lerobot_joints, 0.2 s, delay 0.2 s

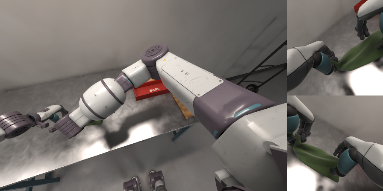R joints 95 -1 -112 106 33 -97 124, 520 238 58, 13 0 -99, 98 -13 13, 51, tips 21 22 153, 30 94 155, 6 94 154. L joints 74 84 -89 119 41 -33 49, 542 408 45, -1 -4 -100, -98 19 1, 0, tips 14 -52 151, 32 -63 153, 5 -71 155. Torso joints 512. Base. Head -14 54. Camera 163 -18 673, 56 -14 -81, -25 -97 0
{"right_j1.pos": 95.3, "right_j2.pos": -1.3, "right_j3.pos": -112.0, "right_j4.pos": 106.2, "right_j5.pos": 32.8, "right_j6.pos": -97.3, "right_j7.pos": 123.5, "right_grip.pos": 43, "right_thumb_x.pos": 21.3, "right_thumb_y.pos": 22.3, "right_thumb_z.pos": 153.3, "right_index_x.pos": 29.8, "right_index_y.pos": 93.5, "right_index_z.pos": 154.6, "right_middle_x.pos": 5.7, "right_middle_y.pos": 93.8, "right_middle_z.pos": 154.4, "left_j1.pos": 74.1, "left_j2.pos": 84.3, "left_j3.pos": -88.7, "left_j4.pos": 119.2, "left_j5.pos": 41.1, "left_j6.pos": -32.7, "left_j7.pos": 49.4, "left_grip.pos": 0, "left_thumb_x.pos": 14.3, "left_thumb_y.pos": -52.2, "left_thumb_z.pos": 151.1, "left_index_x.pos": 32.4, "left_index_y.pos": -62.7, "left_index_z.pos": 153.1, "left_middle_x.pos": 5.0, "left_middle_y.pos": -70.7, "left_middle_z.pos": 155.0, "t1.pos": 511.7, "forward.pos": 0.0, "left.pos": 0.0, "turn_left.pos": 0.0, "pan.pos": -14.3, "tilt.pos": 54.5}

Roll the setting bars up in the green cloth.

{"right_j1.pos": 94.3, "right_j2.pos": -1.4, "right_j3.pos": -112.7, "right_j4.pos": 105.1, "right_j5.pos": 31.8, "right_j6.pos": -96.5, "right_j7.pos": 123.5, "right_grip.pos": 43, "right_thumb_x.pos": 21.5, "right_thumb_y.pos": 22.0, "right_thumb_z.pos": 153.3, "right_index_x.pos": 29.8, "right_index_y.pos": 94.1, "right_index_z.pos": 154.7, "right_middle_x.pos": 5.7, "right_middle_y.pos": 93.5, "right_middle_z.pos": 154.6, "left_j1.pos": 74.0, "left_j2.pos": 84.3, "left_j3.pos": -88.8, "left_j4.pos": 119.2, "left_j5.pos": 41.0, "left_j6.pos": -32.7, "left_j7.pos": 49.4, "left_grip.pos": 0, "left_thumb_x.pos": 25.1, "left_thumb_y.pos": -79.8, "left_thumb_z.pos": 138.9, "left_index_x.pos": 28.8, "left_index_y.pos": -46.4, "left_index_z.pos": 145.6, "left_middle_x.pos": 6.3, "left_middle_y.pos": -58.1, "left_middle_z.pos": 149.1, "t1.pos": 511.5, "forward.pos": 0.0, "left.pos": 0.1, "turn_left.pos": 0.0, "pan.pos": -14.2, "tilt.pos": 54.5}
